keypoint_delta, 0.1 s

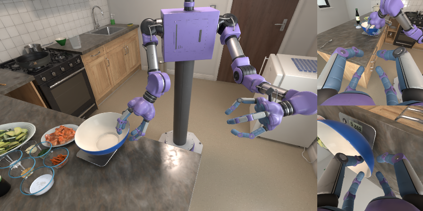R -164 558 530, -57 75 -34, 60 10 -80, 59, tips 0 -38 179, 40 0 179, 0 41 179, -41 0 179. L 292 486 505, -94 34 2, -22 -67 71, 61, tips 0 40 179, 40 1 178, 0 -40 179, -40 0 178. Camera 1579, -2 61 79, 100 4 0

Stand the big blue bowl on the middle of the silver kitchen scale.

R499499509512504482499500509t500506498i491500497m500491497r509500497 L500500500i500500500m499500500r500500500
